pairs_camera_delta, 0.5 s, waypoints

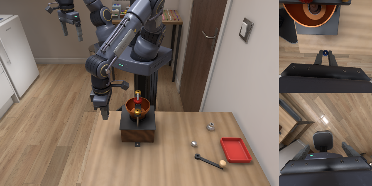R -342 -293 997, 0 80 61, -79 -37 49, 110. L -137 88 792, 0 79 61, -7 61 -79, 19. Base. Camera 1500, 0 -80 -61

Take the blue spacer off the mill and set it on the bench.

R: position x=+0 y=+0 z=+0 | L: position x=-31 y=+91 z=+61 rotation rx=-0.2 ry=+15.4 rz=+12.6 grip=-9 | base forward=+0 left=+0 turn_left=+0.0
